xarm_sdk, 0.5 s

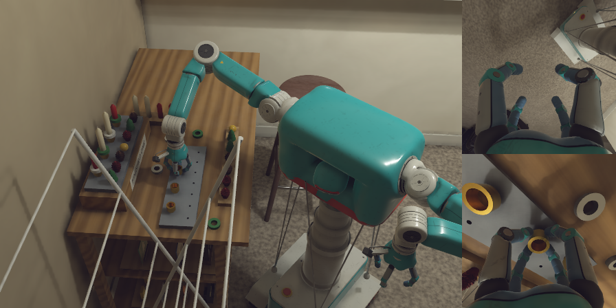R 329 -502 803, 1 0 -100, -80 -60 -1, 28, tips 0 -21 123, 21 0 123, 0 20 123, -21 0 123. L 306 337 964, -1 1 -100, 0 -100 -1, 70, tips 0 42 123, 41 0 123, 0 -41 123, -42 0 123. Base. Camera 1119 493 2100, -53 -49 -70, -67 74 0
right.set_servo_cartesian([328.7, -501.6, 803.0, -179.6, -0.4, -53.0])
right.set_gripper_position(190)
right.move_thumb(0.0, -21.4, 122.9)
right.move_index(20.7, 0.0, 123.1)
right.move_middle(0.0, 20.1, 122.9)
right.move_ring(-20.8, 0.0, 122.7)
left.set_servo_cartesian([306.1, 337.0, 963.7, -179.6, 0.3, 0.1])
left.set_gripper_position(470)
left.move_thumb(0.0, 41.7, 123.4)
left.move_index(41.5, 0.0, 123.1)
left.move_middle(0.0, -41.5, 123.1)
left.move_ring(-41.5, 0.0, 123.1)
base.move(0.0, 0.0, 0.0)

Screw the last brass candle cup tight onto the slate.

right.set_servo_cartesian([328.9, -501.1, 804.4, -180.1, -0.4, -15.2])
right.set_gripper_position(289)
right.move_thumb(0.0, -27.9, 122.9)
right.move_index(28.3, 0.0, 123.2)
right.move_middle(0.0, 28.4, 123.0)
right.move_ring(-28.0, 0.0, 122.7)
left.set_servo_cartesian([305.8, 337.2, 963.6, -179.6, 0.3, 0.1])
left.set_gripper_position(474)
left.move_thumb(0.0, 42.1, 123.6)
left.move_index(42.0, 0.0, 123.1)
left.move_middle(0.0, -42.0, 123.1)
left.move_ring(-42.0, 0.0, 123.1)
